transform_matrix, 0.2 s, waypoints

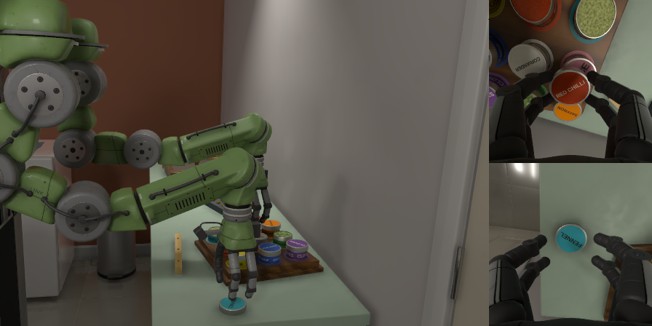R 438 -161 58, 0 0 -100, -18 98 0, 64, tips 18 -40 146, 18 40 147, -18 40 147, -18 -40 146. L 541 170 95, 1 0 -100, -40 92 0, 43, tips 19 29 147, 18 -30 146, -18 -31 146, -18 29 146. Base. Camera 274 -1037 515, 19 96 -21, 98 -19 4
right matrix: -0.983 -0.182 -0.003 0.438 -0.182 0.983 -0.005 -0.161 0.003 -0.004 -1.000 0.058; gripper: 0.064; thumb: 0.018 -0.040 0.146; index: 0.018 0.040 0.147; middle: -0.018 0.040 0.147; ring: -0.018 -0.040 0.146
left matrix: -0.917 -0.398 0.006 0.541 -0.398 0.918 0.001 0.170 -0.006 -0.001 -1.000 0.095; gripper: 0.043; thumb: 0.019 0.029 0.147; index: 0.018 -0.030 0.146; middle: -0.018 -0.031 0.146; ring: -0.018 0.029 0.146
base: 0.000 0.000 0.000

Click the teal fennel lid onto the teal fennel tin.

right matrix: -0.983 -0.182 -0.001 0.437 -0.182 0.983 -0.005 -0.161 0.002 -0.005 -1.000 0.058
left matrix: -0.954 -0.300 -0.004 0.500 -0.300 0.954 0.000 0.126 0.004 0.001 -1.000 0.094; gripper: 0.028; thumb: 0.019 0.021 0.145; index: 0.018 -0.017 0.143; middle: -0.018 -0.018 0.143; ring: -0.018 0.017 0.143
